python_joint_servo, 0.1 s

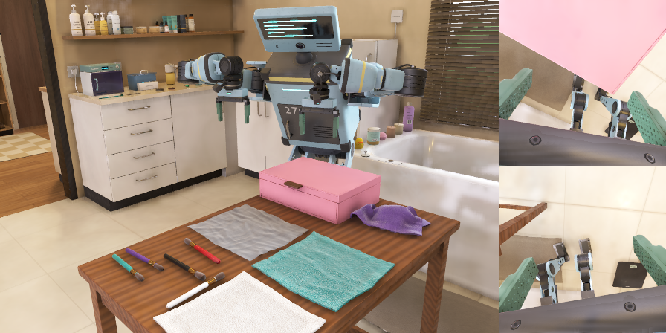R joints 137 45 -87 117 -76 97 -106, 443 -182 947, 0 0 -100, 0 -100 0, 110. L joints 133 43 -87 113 101 -96 71, 465 179 930, 0 0 -100, 0 -100 0, 110. Torso joints 316. Base. Camera 1866 649 1287, -84 -45 -31, -46 89 -3
right.servo_j([2.384, 0.778, -1.514, 2.043, -1.319, 1.690, -1.856])
right.gripper.move(0.110)
left.servo_j([2.328, 0.754, -1.514, 1.977, 1.763, -1.682, 1.239])
left.gripper.move(0.110)
torso.move(0.316)
base.move(0.000, 0.000, 0.000)

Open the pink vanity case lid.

right.servo_j([2.384, 0.779, -1.514, 2.045, -1.318, 1.690, -1.855])
base.move(0.002, -0.014, 0.014)
